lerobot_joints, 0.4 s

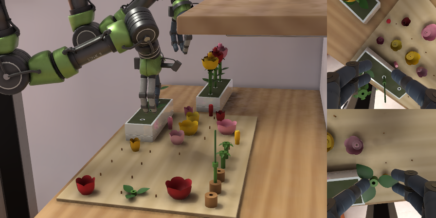R joints -20 2 111 35 -96 119, 441 -29 144, 0 -4 -100, 0 -100 4, 32, tips 0 -26 145, 12 23 146, -12 23 147. L joints 13 5 126 39 -109 133, 467 241 252, -1 0 -100, 58 -82 0, 29, tips 0 23 146, 12 -23 147, -12 -23 147. Torso joints 768. Base. Camera 797 -1203 546, -25 91 -32, 97 25 -4
{"right_j1.pos": -19.9, "right_j2.pos": 1.8, "right_j3.pos": 110.5, "right_j4.pos": 35.2, "right_j5.pos": -96.2, "right_j6.pos": 118.6, "right_grip.pos": 25, "right_thumb_x.pos": 0.0, "right_thumb_y.pos": -26.0, "right_thumb_z.pos": 145.3, "right_index_x.pos": 11.5, "right_index_y.pos": 22.9, "right_index_z.pos": 146.4, "right_middle_x.pos": -11.5, "right_middle_y.pos": 23.0, "right_middle_z.pos": 147.0, "left_j1.pos": 12.6, "left_j2.pos": 5.0, "left_j3.pos": 126.2, "left_j4.pos": 38.7, "left_j5.pos": -108.7, "left_j6.pos": 133.1, "left_grip.pos": 23, "left_thumb_x.pos": 0.0, "left_thumb_y.pos": 23.5, "left_thumb_z.pos": 145.6, "left_index_x.pos": 11.5, "left_index_y.pos": -22.6, "left_index_z.pos": 146.9, "left_middle_x.pos": -11.5, "left_middle_y.pos": -23.4, "left_middle_z.pos": 146.8, "t1.pos": 767.7, "forward.pos": 0.0, "left.pos": 0.0, "turn_left.pos": 0.0}

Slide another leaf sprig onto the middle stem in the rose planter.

{"right_j1.pos": -34.1, "right_j2.pos": 5.6, "right_j3.pos": 115.3, "right_j4.pos": 30.8, "right_j5.pos": -96.4, "right_j6.pos": 134.1, "right_grip.pos": 13, "right_thumb_x.pos": 0.0, "right_thumb_y.pos": -23.4, "right_thumb_z.pos": 144.8, "right_index_x.pos": 11.5, "right_index_y.pos": 20.7, "right_index_z.pos": 145.9, "right_middle_x.pos": -11.5, "right_middle_y.pos": 21.2, "right_middle_z.pos": 146.7, "left_j1.pos": 11.7, "left_j2.pos": 8.7, "left_j3.pos": 121.3, "left_j4.pos": 37.7, "left_j5.pos": -106.9, "left_j6.pos": 132.3, "left_grip.pos": 23, "left_thumb_x.pos": 0.0, "left_thumb_y.pos": 23.6, "left_thumb_z.pos": 145.6, "left_index_x.pos": 11.5, "left_index_y.pos": -22.7, "left_index_z.pos": 146.9, "left_middle_x.pos": -11.5, "left_middle_y.pos": -22.8, "left_middle_z.pos": 146.7, "t1.pos": 767.8, "forward.pos": -0.1, "left.pos": 0.1, "turn_left.pos": 0.0}
